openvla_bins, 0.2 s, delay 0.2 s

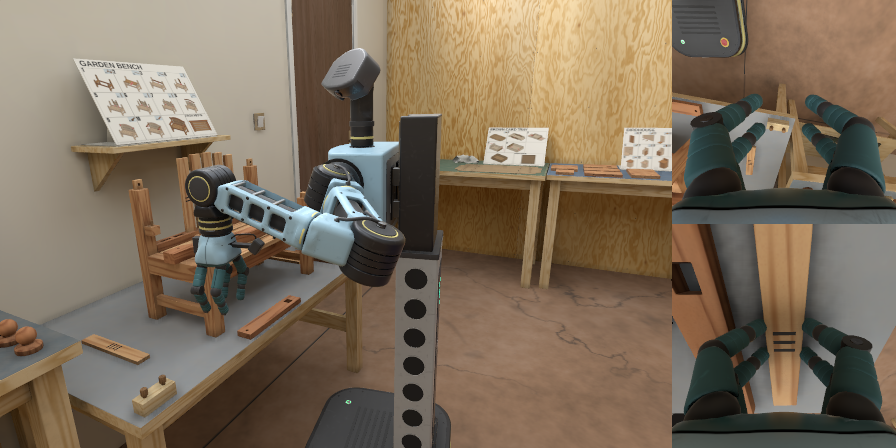R -65 112 1929, 3 96 27, 46 -25 85, 34, tips 18 -25 130, 19 25 131, -19 25 131, -19 -24 131. L -214 144 811, 3 96 27, -28 27 -92, 43, tips 18 30 131, 19 -30 131, -19 -30 131, -19 30 131. Base. Camera 648, -3 -96 -27

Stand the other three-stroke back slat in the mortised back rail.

117 97 109 136 124 142 43 128 128 128 128 128 128 128 128 128 128 128 128 128 128 128 128 128 128 100 128 128 128 128 128 128 128 128 128 128 128 128 128 128 128
